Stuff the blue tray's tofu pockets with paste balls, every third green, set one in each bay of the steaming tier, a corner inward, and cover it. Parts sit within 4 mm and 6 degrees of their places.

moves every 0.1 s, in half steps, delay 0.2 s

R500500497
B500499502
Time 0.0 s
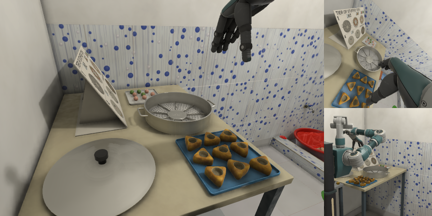C526 R538513356500600500475500597096t515488623i521606624m504606625r487607622l472604602e620473366

B501496506
B501492513
B502487520
B503483527
B504479533
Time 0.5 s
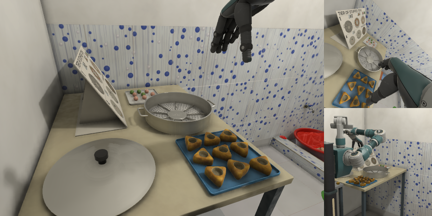C526 R537513354500600500471500596096t515488623i521606624m504606625r487607622l472604602e620473367

B504476539
B505472545
B506468550
B507465556
B508462561
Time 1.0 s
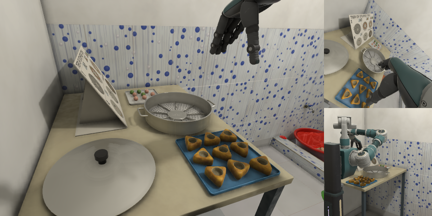C526 R538513349500600500458500591096t515488623i521606624m504606625r487607622l472604602e617473374

B509459566
B510457570
B510455574
B511452577
B511450580
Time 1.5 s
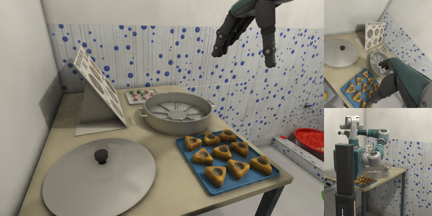C526 R539513340500600500437500578096t515488623i521606624m504606625r487607622l472604602e610473384

B511449583
B512448585
B512447586
B513446587
B513445588
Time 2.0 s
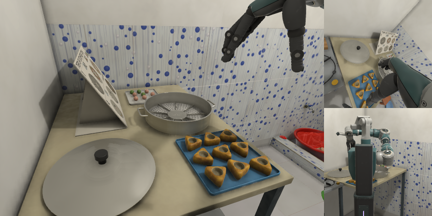C526 R545513330500600500416500555096t515488623i521606624m504606625r487607622l472604602e599473393

B513445588
B512446587
B512447586
B512448585
B512449583
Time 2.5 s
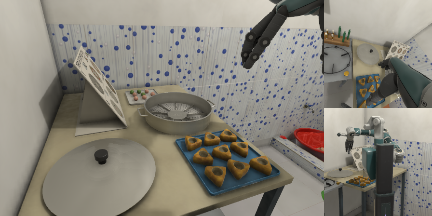C526 R553513323500600500403500526096t515488623i521606624m504606625r487607622l472604602e585473399

B511451580
B510452577
B510454574
B509457570
B509460565
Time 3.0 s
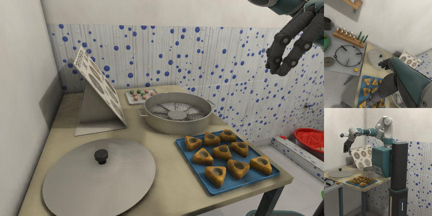C526 R562513318500600500400500497096t515488623i521606624m504606625r487607622l472604602e571473400

B508463560
B507465556
B506469551
B505472545
B504476538
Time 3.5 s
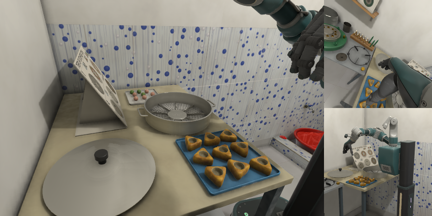C526 R570513316500600500403500475096t515488623i521606624m504606625r487607622l472604602e561473398

B503480532
B503484526
B502487520
B501491513
B501496506
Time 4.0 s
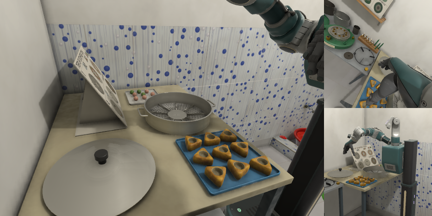C526 R574513316500600500407500465096t515488623i521606624m504606625r487607622l472604602e555473397

hold
hold
hold
hold
hold
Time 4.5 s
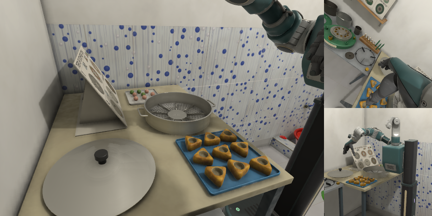C526 R574513316500600500407500464096t515488623i521606624m504606625r487607622l472604602e555473396

Rm500497500
Ri498500500m500480498r500487501l500497502
Ri496500500m501453483r500460494l502476507
Ri495500500m502443459r502439468l506444494
Ri496500500m502459454r503448450l507438465
Rm501483466r502474452l505460454
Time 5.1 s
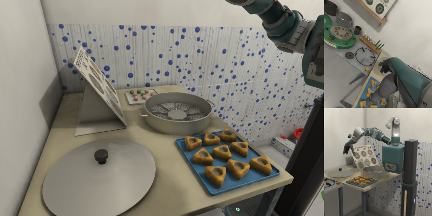C526 R574513316500600500407500464080t515488623i518606624m505560609r487566615l474578609e555473396

Rm501497485r501494473l502489463
Rr500500490l500500487
Rt500501500i500495501l500501494
R499494508t500506501i500489501e499488513
R491488521500502500500t500512501i500484501e502472530
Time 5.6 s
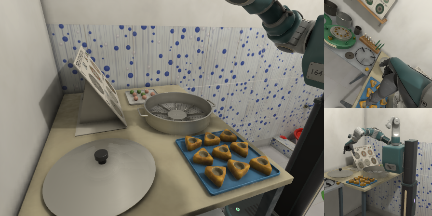C526 R574513316500600500407500464071t515488623i515604624m506544575r490540567l478538562e555473396

R479492545500504500500t500515501i500486500e501458559
R469504570500506500500t500513500i500487500e490468579
R461514585500508500500t500513500i500487500
R457522593500508500500t500514500i500487500
R453528596500510500500t500513500i500494500
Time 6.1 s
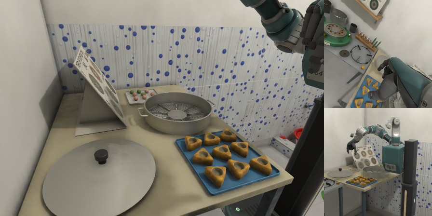C526 R568513329500600499405500467042t515506624i515582625m506544575r490540566l478539560e553466412

R453528596500510500500t500511500i500496500
R454530593502510499500t500503500i500495500r500500499
R455532592503512500500t500497500i500501500r500500499
R457534591503512500500t500501500i500499500r500500499
R457532591500512500500t501512498i501489498m500500499l501500499
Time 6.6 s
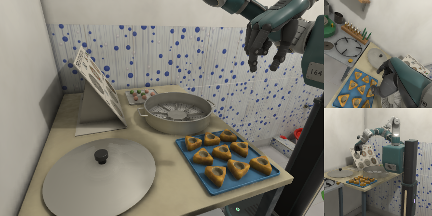C526 R554521354500600499403500476025t515518624i516572625m506544574r490540566l478539559e547473438

R455534592500512500500t500501500i499500500l501500500e512536605
R455534592501512502500t500502500i500499500m499500500r500500501
R457536591503510500500t499497501i499505501m500500501
R457536591502512499500
R455536592500512500500
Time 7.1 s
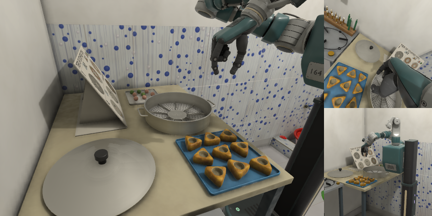C526 R542530379500600500401500486021t515522624i516571625m506544574r490540566l479539559e551484464

R455536592501512502500
R457538591501512502500
R456538589500512500500
R456538589500512500500
R456538589501512502500
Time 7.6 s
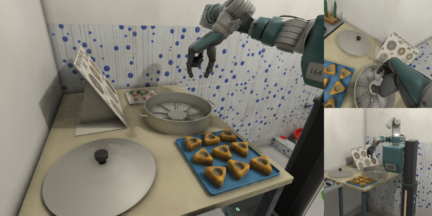C526 R530541403501600500400501497021t515522625i515572625m506544575r490540566l479539559e563497487

R457538591501512502500
R457540591501512502500
R457540591500512500500
R456540589500512500500
R456540589500512503500
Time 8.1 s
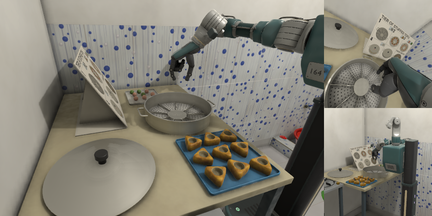C526 R517551428501600500400501508021t515522625i515572625m506544575r490540566l479539559e578505501

R456542589500512503500
R458544588501512502500
R458546588501510502500
R456546586500510500500
R459548587500510500500
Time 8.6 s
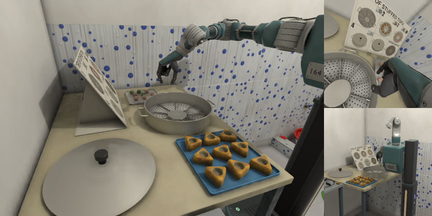C526 R505563451500600500402500518021t515522625i515572625m506544575r490540566l479539559e588509507

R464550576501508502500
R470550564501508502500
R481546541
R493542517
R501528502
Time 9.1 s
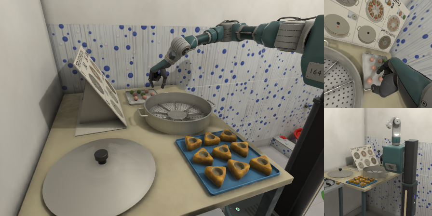C526 R496576470501600500403501525021t515522625i515572625m506544575r490540566l479539559e589510507

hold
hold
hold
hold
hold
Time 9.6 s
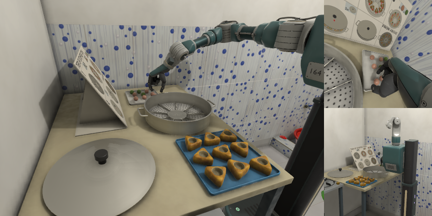C526 R495580470500600500403500525021t515522625i515572625m506544575r490540566l479539559e589510507

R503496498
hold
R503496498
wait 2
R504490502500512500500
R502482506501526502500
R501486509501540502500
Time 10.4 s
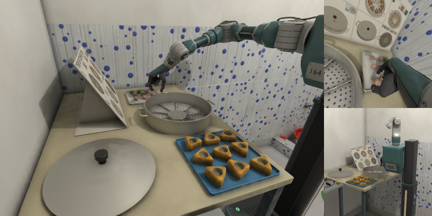C526 R496580470500600500403501526021t515522625i515572625m506544575r490540566l479539559e589510507

R501496512500550500500
R499502513500556500500
R499504513500556500500
R503506510500556500500
R503508510502556499500
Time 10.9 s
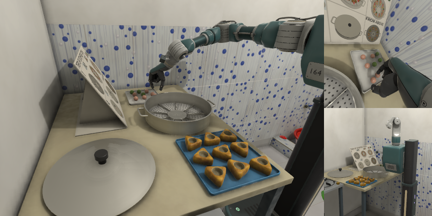C526 R495578473500600499422500563021t515522625i515572625m506544575r490540566l479539559e582510504

R501508509502556499500
R500508507502556499500
R502508506500556500500
R502510506500556500500
R502512506502556499500
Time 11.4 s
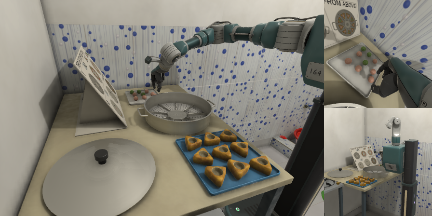C526 R495581476500600499463500593021t515522625i515572625m506544575r490540566l479539559e572512497

R502512506502554499500e456484463
R502514503500546500500
R501512502501536502500
R506512501502522499500
hold
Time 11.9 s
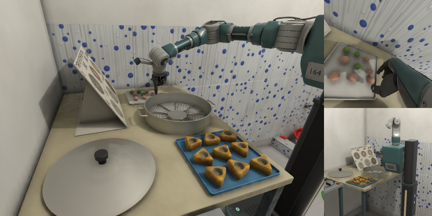C526 R495584477500600499509501600021t515522625i515572625m506544575r490540566l479539559e563511489

hold
R502498499
hold
R502502499t500504500i500498500
R500512497t500506500i500495500
R500524497t500506500
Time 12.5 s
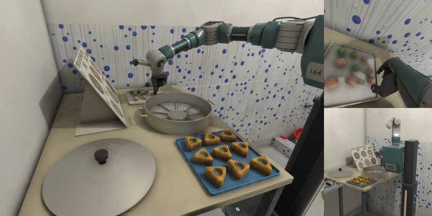C526 R495586478500600500515500599021t515522625i515572625m506544575r490540566l479539559e562511488

R502526496t500505500i500495500
R503520498t500505500i500495500
R503510498t500504500i500495500
Rt500500499i500499500
Rt500504499i500496499m500500498r500500499l500500499
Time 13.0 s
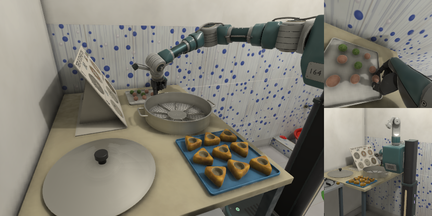C526 R495591477500600500515500599011t515529625i515566626m507544575r490540566l479539559e561513486

Rm500500497r500500497l500500498
Rt500505499i500495499
Rm500500497r500500497l500500498
Rm500500497r500501497l500501498
Rm500500497
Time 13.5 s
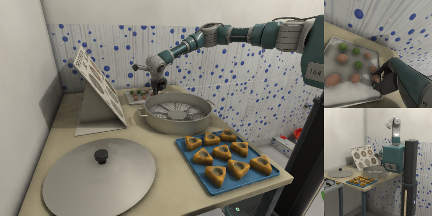C526 R495591477500600500515500599009t515530624i515564625m507544572r490540564l479539558e561513486

hold
hold
R503486500
R503474500
R505458496498498501500
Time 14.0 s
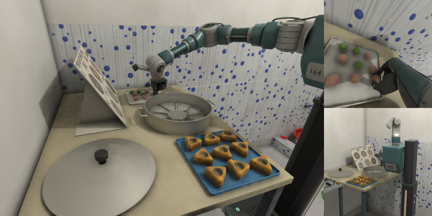C526 R495591477500600500515500599008t515530624i515564625m507544569r490541561l478540556e561513487

R507448490500496500500
R516440471500492500500
R525442450500488500500
R536446427500484500500
R544454414500482500500
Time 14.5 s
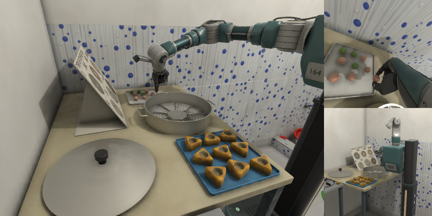C526 R497578472500600500509500600008t515531624i515564625m507544569r490541561l478540556e564509490

R549466407500480500500e494486492
R551472404500478500500
R551478401502476499500
R553482400500476497500
R554486401499476498500e472476466
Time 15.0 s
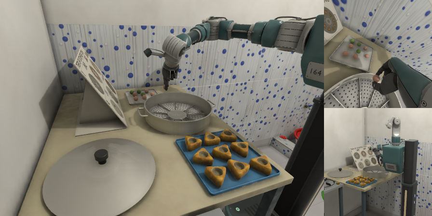C526 R509568448499600500490500600008t515531624i515564625m507544569r490541561l478540556e562506487

R554488401499476498500e468456456
R555490403500476500500e466448446
R557492402500476500500e465448439
R559494405499476498500e467458435
R559496405499476498500e467460425
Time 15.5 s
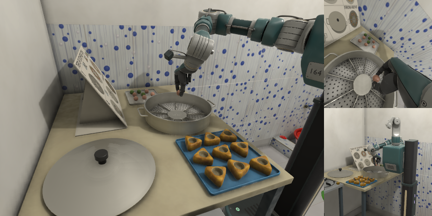C526 R523566422499600500469499595008t515531624i515564625m507544569r490541561l478540556e553496474

R561498406499476498500e470462415
R562498405500474500500e471474410
R563500407500474500500e477474403
R565504409499476498500e484470396
R565504409499476498500e488480395
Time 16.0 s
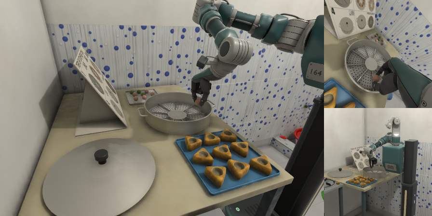C526 R539566397499600500448499585008t515531624i515564625m507544569r490541561l478540556e545487450

R566506410500476500500e491498395
R569510411500476500500e500492388
R569512411499476498500e512480385
R567514412500478500500
R568518413500478500500
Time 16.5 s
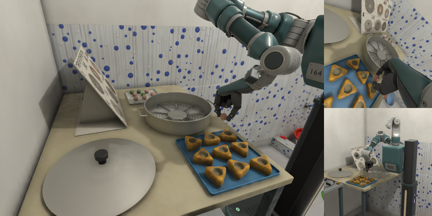C526 R556568374500600500430500572008t515531624i515564625m507544569r490541561l478540556e544482420

R566524417499480498500
R561528424497482500500
R551532438498484501500e515552429
R541534451500488500500e505574452
R525534470499492498500e496576478
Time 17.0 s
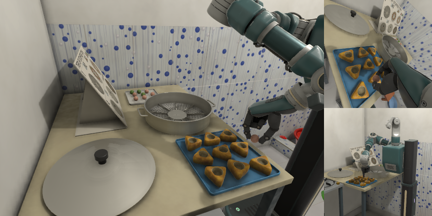C526 R573575353499600500419499559008t515531624i515564625m507544569r490541561l478540556e549490395

R512528486e495562494
R505516496498498501500e494538505
R503506500
hold
hold
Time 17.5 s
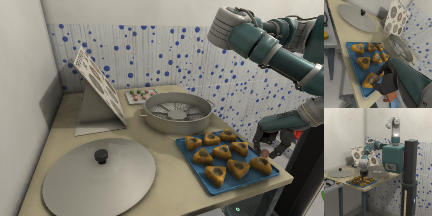C526 R576581349500600500417500556008t515531624i515564625m507544569r490541561l478540556e548503392

hold
hold
hold
R501502502
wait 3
R505512496e497526502
R508524494e496546501
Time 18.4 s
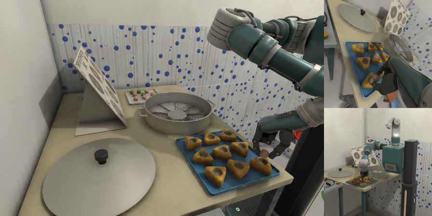C526 R576581349500600500417500556008t515531624i515564625m507544569r490541561l478540556e548503392

R506526495502500499500
R503518498e500536503
R503510500
hold
hold
